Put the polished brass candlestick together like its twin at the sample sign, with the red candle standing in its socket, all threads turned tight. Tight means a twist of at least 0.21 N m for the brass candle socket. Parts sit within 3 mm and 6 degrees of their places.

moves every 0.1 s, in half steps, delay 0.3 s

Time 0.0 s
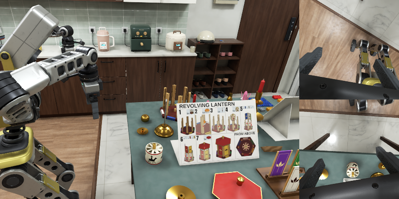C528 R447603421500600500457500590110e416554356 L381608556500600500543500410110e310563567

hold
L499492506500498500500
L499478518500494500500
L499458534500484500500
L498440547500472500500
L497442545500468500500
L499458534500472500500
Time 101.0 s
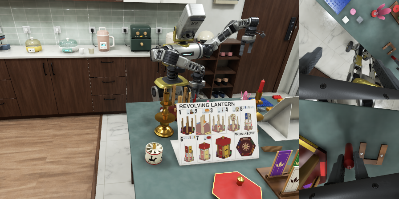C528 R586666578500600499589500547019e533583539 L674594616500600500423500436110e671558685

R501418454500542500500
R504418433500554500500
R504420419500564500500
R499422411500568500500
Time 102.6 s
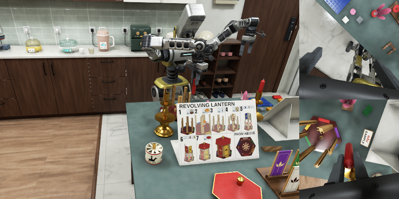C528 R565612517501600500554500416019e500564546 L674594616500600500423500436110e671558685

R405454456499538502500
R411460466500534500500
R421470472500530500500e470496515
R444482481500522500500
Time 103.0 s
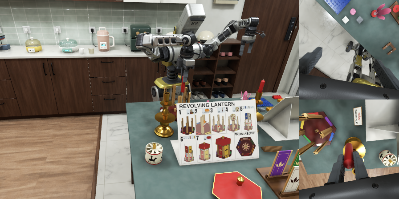C528 R546603504501600500523500403019e492563548 L674594616500600500423500436110e671558685

R467492490499514502500
R486498496
hold
R500500500
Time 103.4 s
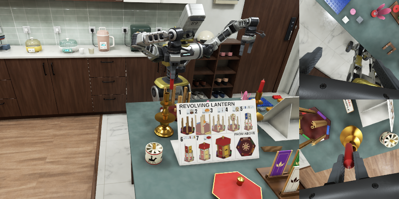C528 R531597499501600500504500400019e486563551 L674594616500600500423500436110e671558685

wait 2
R497504498500502500500
R490508497500504500500
R484516495500506500500
R482522494500508500500
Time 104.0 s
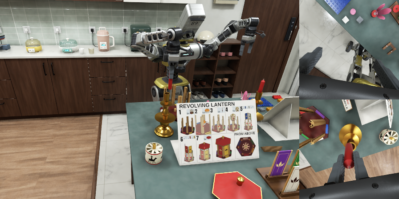C528 R530597499500600500502500400019e485563551 L674594616500600500423500436110e671558685

R489524496500506500500
R494522499
R498520499
R500518500
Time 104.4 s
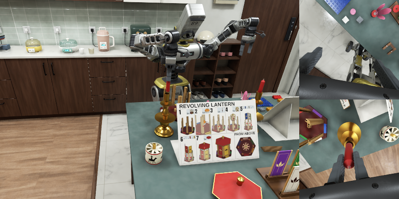C528 R527601498500600500498500400019e483565552 L674594616500600500423500436110e671558685

R500514500
R498508499
R500504500
hold
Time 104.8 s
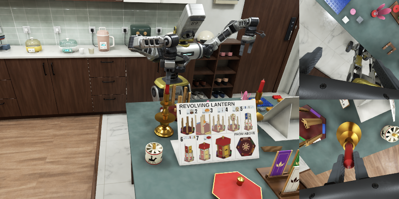C528 R527605498500600500497500400019e481567551 L674594616500600500423500436110e671558685

hold
hold
R500504500
R500510500
R500516500
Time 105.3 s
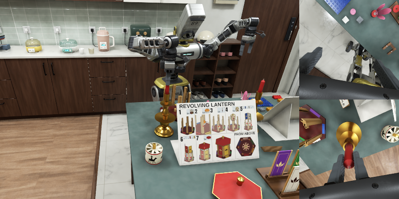C528 R527606498500600500497500400019e481567551 L674594616500600500423500436110e671558685

R500518500
R500516500
R500510500
hold
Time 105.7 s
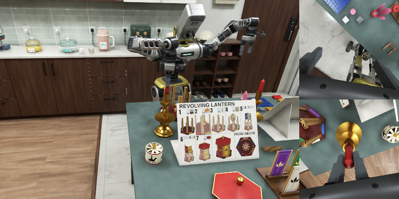C528 R526608497500600500497500400019e481568551 L674594616500600500423500436110e671558685

hold
R500502500500502500540
R500502500500502500540
R500502500500500500540
R500500500500500500538
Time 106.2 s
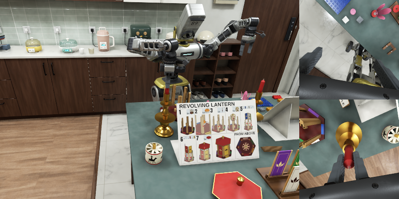C528 R527610498500600500497500400019e480569551 L674594616500600500423500436110e671558685

hold
hold
hold
hold
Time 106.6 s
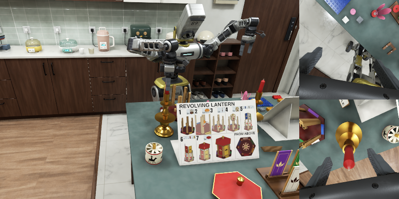C528 R527610498500600500496500400090e480569551 L674594616500600500423500436110e671558685

R505496499
R514490499500498500500
R535480500501498498500e528482496
R553470501501496498500e542476492
R567462504500492496500e546476492
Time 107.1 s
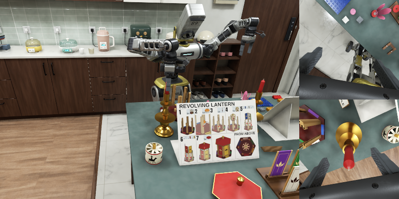C528 R527609497500600500496500400090e480569551 L674594616500600500423500436110e671558685

R576458512500484493500
R578460529502476489500
R572464547501470487500
R559468562502464485500
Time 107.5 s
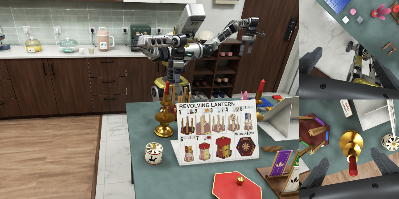C528 R539603498503600500501500400090e488565549 L674594616500600500423500436110e671558685

R547470567503464483500
R531480553505472487500e490492508
R517488535502482492500e491494507
R508494518502490497500
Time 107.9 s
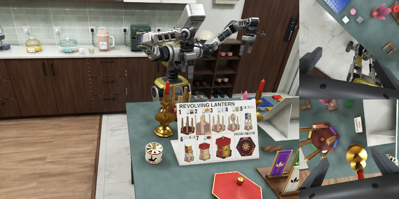C528 R554595509512599503525500403090e493562549 L674594616500600500423500436110e671558685

hold
hold
hold
hold
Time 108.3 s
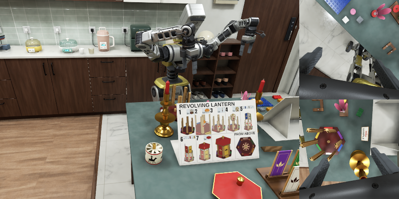C528 R557593515517598506536500407090e491561550 L674594616500600500423500436110e671558685

hold
hold
hold
hold
